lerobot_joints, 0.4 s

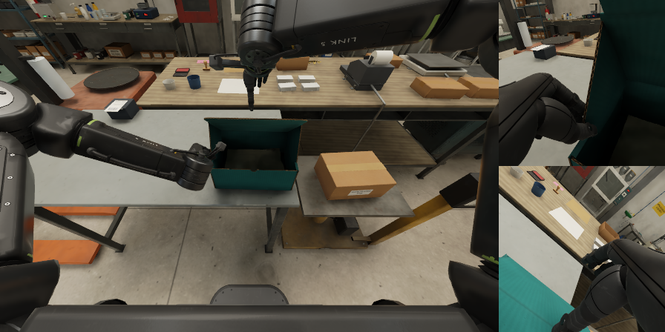R joints 132 16 -116 97 -99 64 -97, 569 -4 357, 17 0 -99, 99 0 17, 81, tips 13 -10 103, 18 88 105, 3 89 105, -10 84 104, -24 81 90. L joints 109 35 -131 128 29 -82 170, 527 133 163, 53 -32 -78, -65 -75 -13, 3, tips 13 -28 106, 21 -47 107, 5 -40 103, -8 -36 47, -19 -36 43. Torso joints 762. Base. Head 0 50. Camera 131 1 578, 64 0 -77, 0 -100 0
{"right_j1.pos": 131.7, "right_j2.pos": 16.5, "right_j3.pos": -115.6, "right_j4.pos": 96.7, "right_j5.pos": -98.9, "right_j6.pos": 63.8, "right_j7.pos": -96.5, "right_grip.pos": 100, "right_thumb_x.pos": 12.7, "right_thumb_y.pos": -10.0, "right_thumb_z.pos": 103.4, "right_index_x.pos": 17.8, "right_index_y.pos": 87.5, "right_index_z.pos": 104.8, "right_middle_x.pos": 3.4, "right_middle_y.pos": 89.5, "right_middle_z.pos": 105.4, "right_ring_x.pos": -10.4, "right_ring_y.pos": 83.9, "right_ring_z.pos": 103.6, "right_little_x.pos": -24.0, "right_little_y.pos": 80.8, "right_little_z.pos": 89.5, "left_j1.pos": 109.2, "left_j2.pos": 34.9, "left_j3.pos": -130.5, "left_j4.pos": 127.7, "left_j5.pos": 28.8, "left_j6.pos": -81.6, "left_j7.pos": 169.9, "left_grip.pos": 3, "left_thumb_x.pos": 13.3, "left_thumb_y.pos": -28.3, "left_thumb_z.pos": 105.6, "left_index_x.pos": 20.9, "left_index_y.pos": -47.4, "left_index_z.pos": 106.9, "left_middle_x.pos": 4.9, "left_middle_y.pos": -39.9, "left_middle_z.pos": 102.5, "left_ring_x.pos": -8.2, "left_ring_y.pos": -35.9, "left_ring_z.pos": 47.1, "left_little_x.pos": -18.5, "left_little_y.pos": -35.5, "left_little_z.pos": 42.8, "t1.pos": 762.0, "forward.pos": 0.0, "left.pos": 0.0, "turn_left.pos": 0.0, "pan.pos": 0.0, "tilt.pos": 49.9}

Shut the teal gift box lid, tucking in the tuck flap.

{"right_j1.pos": 131.9, "right_j2.pos": 16.3, "right_j3.pos": -115.7, "right_j4.pos": 97.4, "right_j5.pos": -99.1, "right_j6.pos": 64.0, "right_j7.pos": -95.5, "right_grip.pos": 84, "right_thumb_x.pos": 12.7, "right_thumb_y.pos": -1.1, "right_thumb_z.pos": 104.3, "right_index_x.pos": 17.8, "right_index_y.pos": 82.3, "right_index_z.pos": 105.8, "right_middle_x.pos": 3.4, "right_middle_y.pos": 78.5, "right_middle_z.pos": 105.4, "right_ring_x.pos": -10.5, "right_ring_y.pos": 81.7, "right_ring_z.pos": 102.4, "right_little_x.pos": -22.9, "right_little_y.pos": 79.5, "right_little_z.pos": 89.7, "left_j1.pos": 109.3, "left_j2.pos": 35.2, "left_j3.pos": -130.6, "left_j4.pos": 127.6, "left_j5.pos": 28.8, "left_j6.pos": -80.7, "left_j7.pos": 169.3, "left_grip.pos": 0, "left_thumb_x.pos": 8.5, "left_thumb_y.pos": -45.8, "left_thumb_z.pos": 99.5, "left_index_x.pos": 18.2, "left_index_y.pos": -36.3, "left_index_z.pos": 102.9, "left_middle_x.pos": 4.9, "left_middle_y.pos": -39.7, "left_middle_z.pos": 102.4, "left_ring_x.pos": -8.2, "left_ring_y.pos": -36.1, "left_ring_z.pos": 47.0, "left_little_x.pos": -18.3, "left_little_y.pos": -35.6, "left_little_z.pos": 42.8, "t1.pos": 761.9, "forward.pos": 0.0, "left.pos": 0.0, "turn_left.pos": 0.0, "pan.pos": 0.2, "tilt.pos": 50.0}
